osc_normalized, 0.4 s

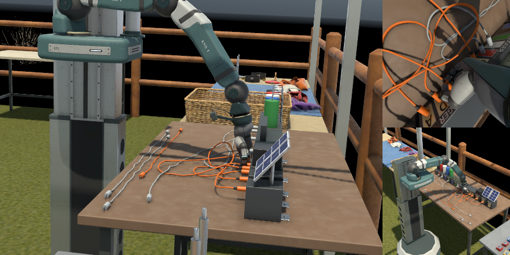R 228 614 28, 64 24 -73, -76 11 -64, 3, tips 18 35 105, 19 61 109, 6 45 62. Base. Camera 1893 641 498, -97 -12 -21, -13 99 4

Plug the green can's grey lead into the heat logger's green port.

[-0.141, -0.176, 0.212, 0.050, 0.036, -0.105, 0.78, -0.001, -0.029, 0.006, -0.006, 0.025, -0.004, 0.000, -0.007, 0.054, 0.000, 0.000, 0.000]
